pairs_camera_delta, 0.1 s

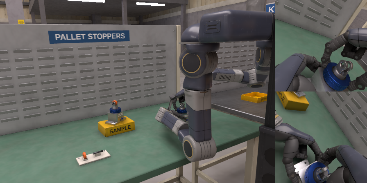R 257 100 1236, 5 97 22, -88 -6 47, 51, tips 14 13 124, 24 80 125, 7 80 125, -10 43 56, -22 42 51. L 242 143 1235, 81 29 52, 49 17 -86, 58, tips 15 -11 124, 24 -84 125, 6 -84 125, -10 -43 56, -22 -42 51. Base. Camera 455, -4 -98 -22

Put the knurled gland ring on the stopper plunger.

R: position x=-1 y=+0 z=+1 rotation rx=+1.4 ry=+24.8 rz=+5.6 grip=-15 thumb thumb_x=+3 thumb_y=+33 thumb_z=-8 index index_x=-2 index_y=-16 index_z=-2 middle middle_x=+0 middle_y=-14 middle_z=-3 ring ring_x=+0 ring_y=+0 ring_z=+0 little little_x=+0 little_y=+0 little_z=+0 | L: position x=+0 y=+0 z=+0 rotation rx=+0.0 ry=+0.1 rz=+0.0 grip=-15 thumb thumb_x=+2 thumb_y=-32 thumb_z=-7 index index_x=-1 index_y=+18 index_z=-2 middle middle_x=-1 middle_y=+17 middle_z=-4 ring ring_x=+0 ring_y=+0 ring_z=+0 little little_x=+0 little_y=+0 little_z=+0 | base forward=+0 left=+0 turn_left=+0.0
